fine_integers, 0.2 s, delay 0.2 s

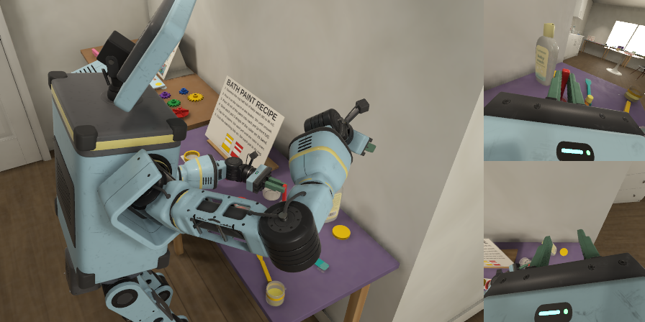R 559 -307 488, 80 16 -57, 21 -98 1, 50. L 533 -17 124, 49 -87 0, -87 -49 -1, 13. Base. Camera -165 -948 1127, 39 69 -61, 87 -49 0
55940,-30714,48765,-26980,-2920,-14066,4962,53320,-1654,12447,15762,-9267,15789,1250,0,0,0

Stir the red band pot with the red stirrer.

55975,-30740,48727,-26985,-2915,-14061,4962,54747,-3681,12437,15747,-9249,15789,27,4,-2,1
